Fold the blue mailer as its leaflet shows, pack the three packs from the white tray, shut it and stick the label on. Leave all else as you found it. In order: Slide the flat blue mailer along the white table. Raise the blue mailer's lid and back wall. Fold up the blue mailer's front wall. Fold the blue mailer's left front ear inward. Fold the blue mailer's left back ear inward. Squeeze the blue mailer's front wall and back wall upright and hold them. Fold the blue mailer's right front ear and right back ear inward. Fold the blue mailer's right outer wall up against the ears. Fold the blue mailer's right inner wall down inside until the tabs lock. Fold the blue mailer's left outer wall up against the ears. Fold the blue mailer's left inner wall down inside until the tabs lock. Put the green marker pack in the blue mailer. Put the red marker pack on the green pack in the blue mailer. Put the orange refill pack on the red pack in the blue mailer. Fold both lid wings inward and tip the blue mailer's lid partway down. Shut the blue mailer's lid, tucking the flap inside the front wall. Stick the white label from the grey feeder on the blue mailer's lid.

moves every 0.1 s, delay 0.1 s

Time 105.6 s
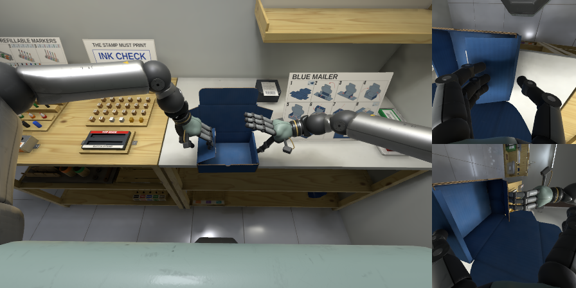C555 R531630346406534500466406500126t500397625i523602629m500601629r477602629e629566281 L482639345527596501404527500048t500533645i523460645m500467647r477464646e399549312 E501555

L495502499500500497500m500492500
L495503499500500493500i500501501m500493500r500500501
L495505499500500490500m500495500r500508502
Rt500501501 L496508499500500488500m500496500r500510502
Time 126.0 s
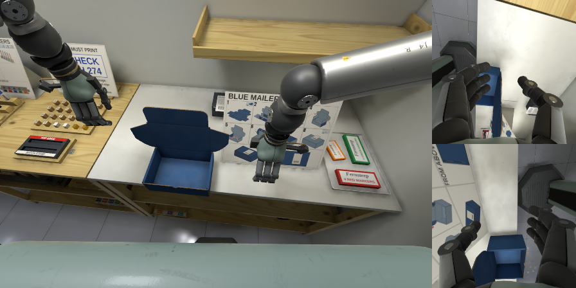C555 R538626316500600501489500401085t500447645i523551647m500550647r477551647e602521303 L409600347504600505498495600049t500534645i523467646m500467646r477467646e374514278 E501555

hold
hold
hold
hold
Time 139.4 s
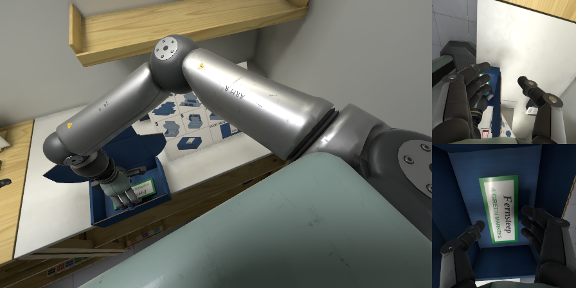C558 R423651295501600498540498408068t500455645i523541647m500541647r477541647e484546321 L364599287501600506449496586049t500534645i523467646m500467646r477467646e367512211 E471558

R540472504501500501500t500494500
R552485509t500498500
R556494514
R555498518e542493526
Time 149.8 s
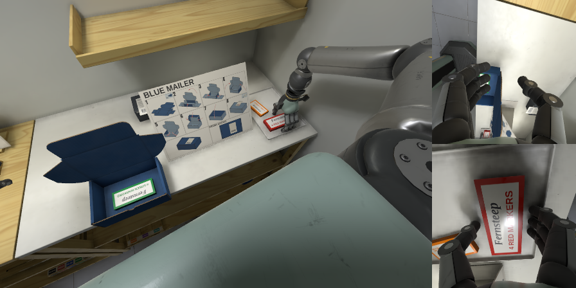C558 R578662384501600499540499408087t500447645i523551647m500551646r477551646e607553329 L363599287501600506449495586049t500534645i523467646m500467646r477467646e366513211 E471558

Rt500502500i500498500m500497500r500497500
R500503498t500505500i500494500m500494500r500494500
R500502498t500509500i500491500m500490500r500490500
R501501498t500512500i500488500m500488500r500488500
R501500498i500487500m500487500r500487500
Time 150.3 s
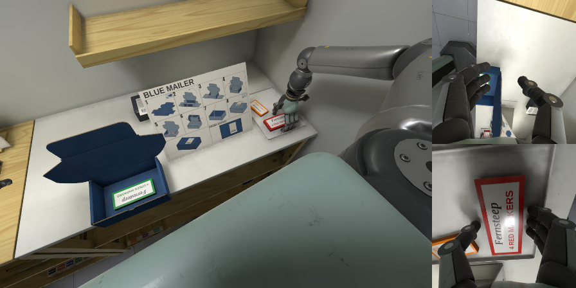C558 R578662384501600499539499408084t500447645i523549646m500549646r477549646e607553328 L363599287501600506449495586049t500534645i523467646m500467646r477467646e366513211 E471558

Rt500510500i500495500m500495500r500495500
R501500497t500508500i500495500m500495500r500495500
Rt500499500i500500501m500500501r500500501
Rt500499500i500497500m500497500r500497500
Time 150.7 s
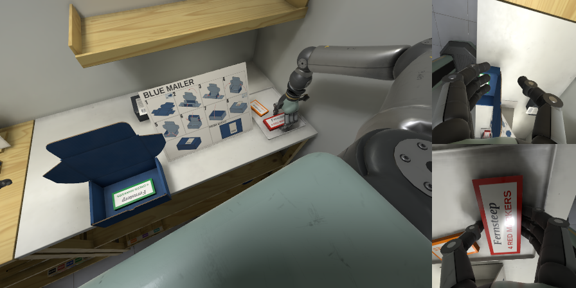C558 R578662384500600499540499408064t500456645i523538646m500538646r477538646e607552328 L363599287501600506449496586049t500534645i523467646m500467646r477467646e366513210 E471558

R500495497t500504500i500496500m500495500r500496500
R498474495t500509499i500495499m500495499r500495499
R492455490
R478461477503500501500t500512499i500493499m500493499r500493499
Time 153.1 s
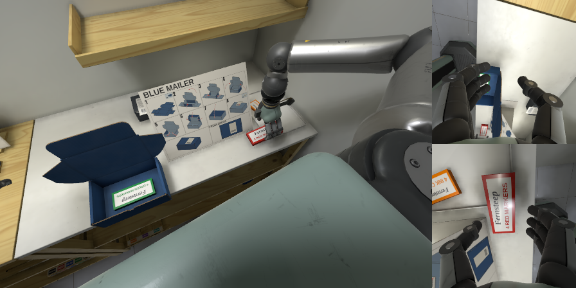C558 R553645362514599506537500407083t500449645i523550647m500550647r477550647e604548331 L363599287501600506449495586049t500534645i523467646m500467646r477467646e366513210 E471558

R504501503
hold
hold
R502513499
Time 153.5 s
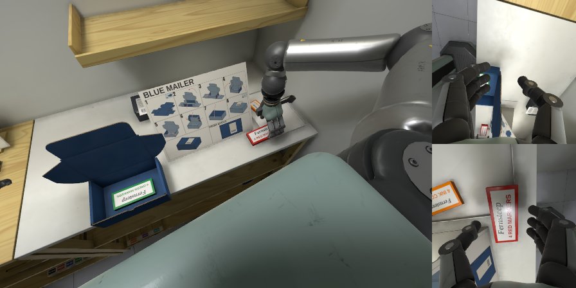C558 R556646365519598505536497407085t500448645i523550647m500550647r477550647e602549332 L363599287501600506449496586049t500534645i523467646m500467646r477467646e366513210 E471558

R504525500
R504523500e495505504
R502514500500500501500e496501503
R502510499
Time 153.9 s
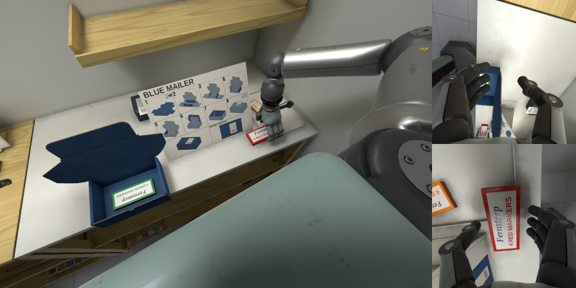C558 R557654365519598504536497407085t500448645i523550647m500550647r477550647e601551333 L363599287501600506449496586049t500534645i523467646m500467646r477467646e366513210 E471558

R502509498
R502505499
R501501500500500500500
hold
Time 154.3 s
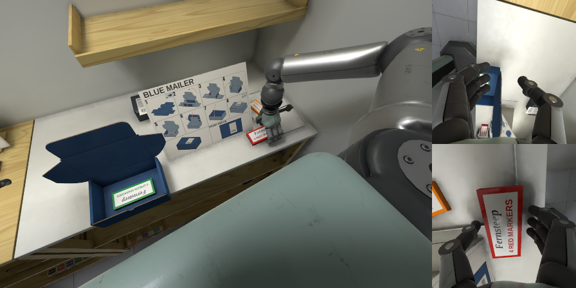C558 R558658365518598504536497407085t500448645i523550647m500551647r477550647e600551333 L363599287501600506449495586049t500534645i523467646m500467646r477467646e366513210 E471558

hold
Rt500503500i500499500m500499500r500498500
Rt500507500i500495500m500495500r500495500
Rt500510500i500492500m500492500r500491500
Rt500511500i500489500m500489500r500489500
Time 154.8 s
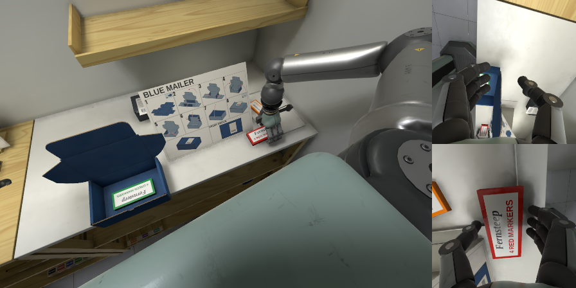C558 R558658365518598504536497407082t500450645i523549647m500549647r477549647e600551333 L363599287501600506449496586049t500534645i523467646m500467646r477467646e366513210 E471558

Ri500488500m500489500r500488500
Ri500490500m500489500r500495500
Rt500493500i500495500m500495500r500501500
Rt500502500i500500499m500500499r500499500
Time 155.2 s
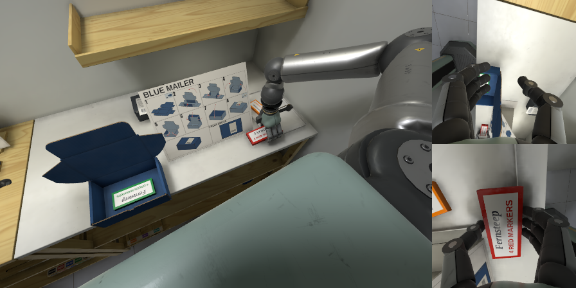C558 R558658365518598504536497407063t500458645i523538647m500538647r477538647e600551333 L363599287501600506449496586049t500534645i523467646m500467646r477467646e366513210 E471558

Rt500510498i500499499m500499499r500496499
Rt500518497i500497499m500497499r500492499
Ri500495500m500495500
Rt500515498i500491499m500492499r500491499
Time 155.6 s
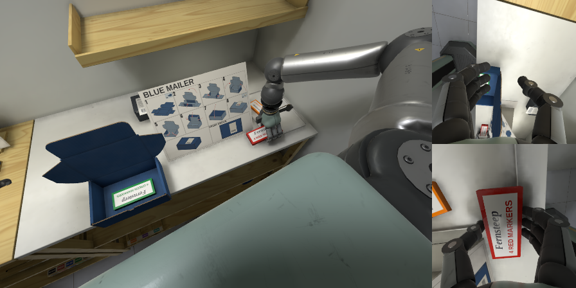C558 R558658365518598504536497407062t500459645i523538646m500538646r477538646e600551333 L363599287501600506449496586049t500534645i523467646m500467646r477467646e366513210 E471558

Rm500491499r500490499
Ri500491499
hold
R499495498
R496474496
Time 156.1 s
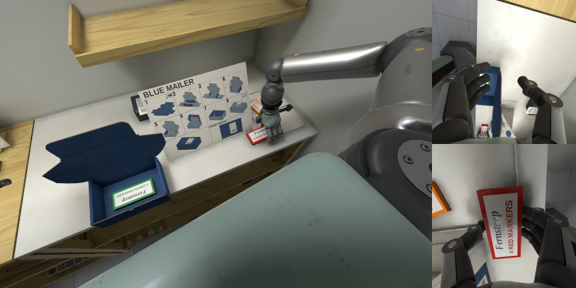C558 R558658365518598504536497407060t500459645i523537646m500537646r477537646e600551333 L363599287501600506449496586049t500534645i523467646m500467646r477467646e366513210 E471558

R492454491501500502500
R480457477504498510500
R468472465506496517500
R458483462505496516500
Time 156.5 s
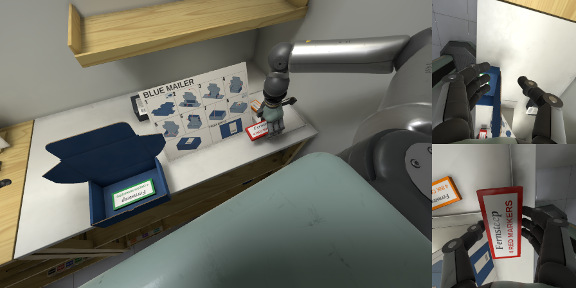C558 R553644360512599507537502407060t500459645i523537646m500537646r477537646e607548328 L363599287501600506449496586049t500534645i523467646m500467646r477467646e366513210 E471558

R451489466503497511500
R446493471e467492529
R443495474499500501500e449489541
R442495474498500500500e438485541
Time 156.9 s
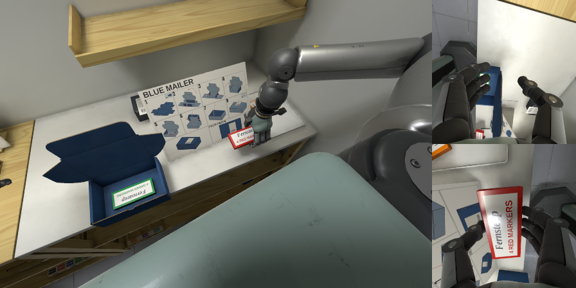C558 R532639346495599513540514410060t500459645i523537646m500537646r477537646e604547331 L363599288501600506449495586049t500534645i523467646m500467646r477467646e366513211 E471558

R443495473498500500500e431480536
R446494474498500500500e429480528
R446495473498500500500e426480521
R447497472497500499500e427486514
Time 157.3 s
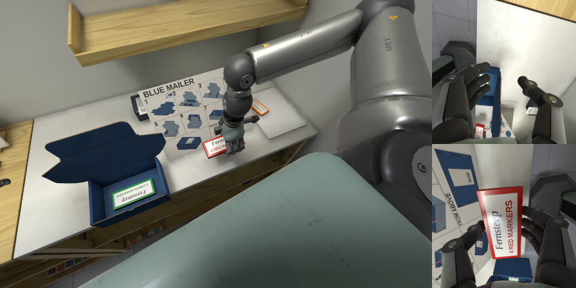C558 R507636335496599511540512409060t500459645i523537646m500537646r477537646e575539346 L363599287501600506449496586049t500534645i523467646m500467646r477467646e367513210 E471558

R448498470496499499500e429494506
R448499468495499499500e435500501
R449500466495500498500e436503497
R449500467495500498500e435494489
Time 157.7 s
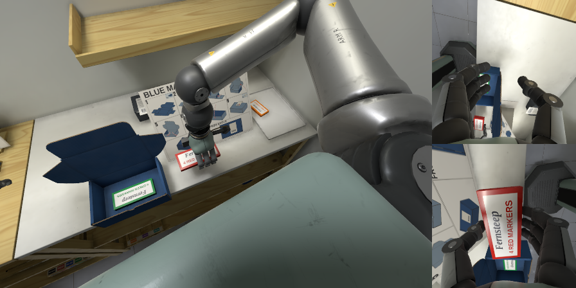C558 R484636322498600506541506409060t500459645i523537646m500537646r477537646e544535349 L363599287501600506449496586049t500534645i523467646m500467646r477467646e367513210 E471558

R448500468496500499500e438491484
R447500471e442499481
R447500473e447504479
R448501475e451505476
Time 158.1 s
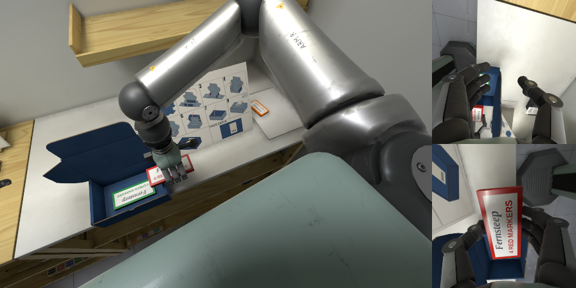C558 R460637309501600500541500409060t500459645i523537646m500537646r477537646e516534343 L363599287501600506449495586049t500534645i523467646m500467646r477467646e367513210 E471558

R446502475
R446506481499500500500
R448515487498500500500
R465533495
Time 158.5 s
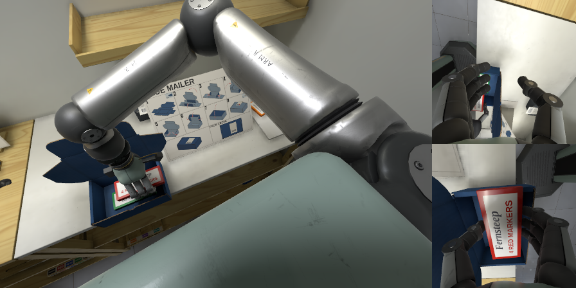C558 R436638299501600499541499409060t500459645i523537646m500537646r477537646e494537330 L363599287501600506449495586049t500534645i523467646m500467646r477467646e367513211 E471558

R482546499
R495537502
R501519502
R503511501500500501500
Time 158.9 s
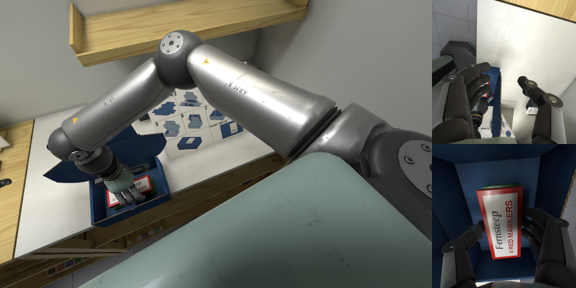C558 R426653297502600498540497409060t500459645i523537646m500537646r477537646e485548323 L364599287501600506449496586049t500534645i523467646m500467646r477467646e368513211 E471558

R502509499
R501506500
hold
R502502500
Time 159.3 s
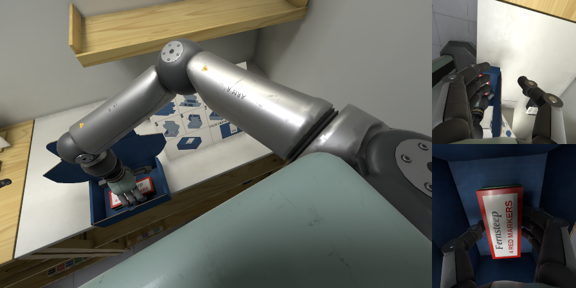C558 R425658298501600498540497409060t500459645i523537646m500537646r477537646e485551323 L363599287501600506449495586049t500534645i523467646m500467646r477467646e367513211 E471558

hold
Rt500511499i500494500m500495500r500493499
Rt500504500i500498500m500498500r500498500
R502501500t500499500i500501500m500501500r500501500
R502500500
Ri500501500m500501500r500501500
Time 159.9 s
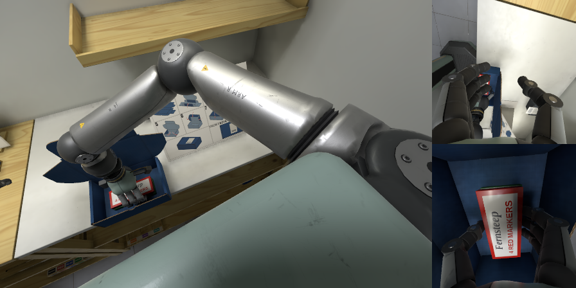C558 R425658298501600498540498409063t500458645i523538646m500538646r477538646e485551323 L363599287501600506449496586049t500534645i523467646m500467646r477467646e367513211 E471558

R502499501t500499500i500501500m500501500r500501500
R502494500t500498500i500503500m500503500r500503500
R502474499t500493500i500508500m500508500r500508500
R506454498t500490500i500510500m500510500r500510500
R521454497501500500500t500489500i500512500m500512500r500512500
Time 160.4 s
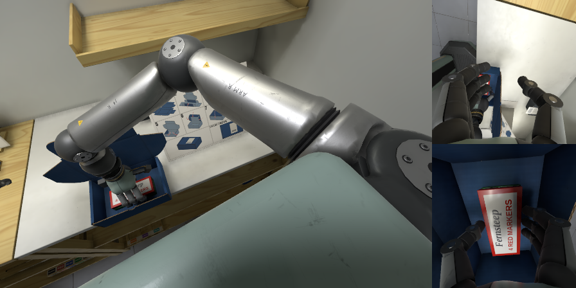C558 R426656298501600498540498409066t500456645i523540646m500540646r477540646e486548324 L364599287501600506449496586049t500534645i523467646m500467646r477467646e367513211 E471558

R537465499502500501500t500493500e524470518
R548480506e531474522
R554491514e537485525
R556497518e542492526
